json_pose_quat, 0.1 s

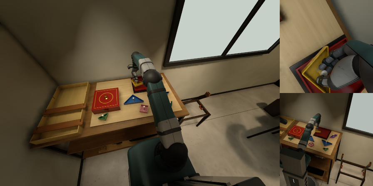R 700 35 127, -52 -16 -84, 81 22 -54, 12, tips 15 34 125, 24 61 126, 6 61 125. Base. Camera 16 156 731, 64 -14 -75, -22 -98 0
{"arm": {"position": [0.700, 0.035, 0.127], "rotation": [0.163, -0.578, -0.765, 0.231], "gripper": 0.012, "thumb": [0.015, 0.034, 0.125], "index": [0.024, 0.061, 0.126], "middle": [0.006, 0.061, 0.125]}, "base": [0.000, 0.000, 0.000]}

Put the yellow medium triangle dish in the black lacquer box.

{"arm": {"position": [0.696, 0.025, 0.125], "rotation": [0.187, -0.652, -0.706, 0.205], "gripper": 0.009, "thumb": [0.015, 0.036, 0.124], "index": [0.024, 0.059, 0.126], "middle": [0.006, 0.060, 0.124]}}
